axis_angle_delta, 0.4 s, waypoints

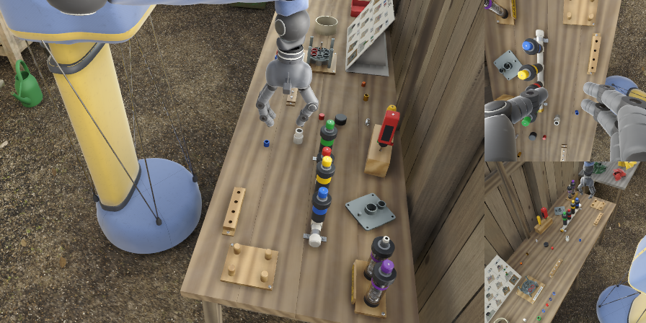R 698 -474 338, 2 0 -100, -100 4 -2, 55, tips 0 -40 176, 15 38 178, -15 38 178. Base. Camera 720 -1338 1019, -11 70 -70, 99 16 0

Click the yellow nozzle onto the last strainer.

position: -1.7 0.1 0.5; rotation: 0.52 0.85 -0.03 0.5; gripper: 5.5; thumb: 0.0 0.0 0.0; index: 0.0 0.1 0.0; middle: 0.0 0.0 -0.1
base: 0.0 0.0 0.0
